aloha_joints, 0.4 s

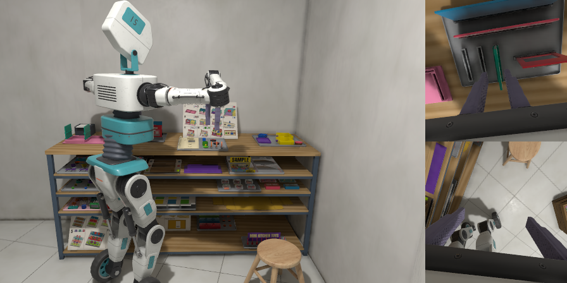R joints 102 76 -85 124 -78 102 -102, 348 -330 239, 0 0 -100, -48 -88 0, 128. L joints 87 78 -87 99 -91 91 65, 421 452 147, -1 0 -100, 69 -72 -1, 34. Torso joints 384. Base. Camera -847 -1344 565, 74 62 -26, 65 -76 2
[1.512, 1.354, -1.511, 1.720, -1.583, 1.586, 1.129, 0.27, 1.778, 1.331, -1.477, 2.160, -1.365, 1.784, -1.783, 1.00, 0.384, 0.000, 0.000, 0.000]

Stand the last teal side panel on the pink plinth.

[1.540, 1.341, -1.538, 1.714, -1.578, 1.580, 1.136, 0.27, 1.780, 1.331, -1.476, 2.159, -1.362, 1.786, -1.784, 1.00, 0.383, 0.000, 0.000, 0.000]
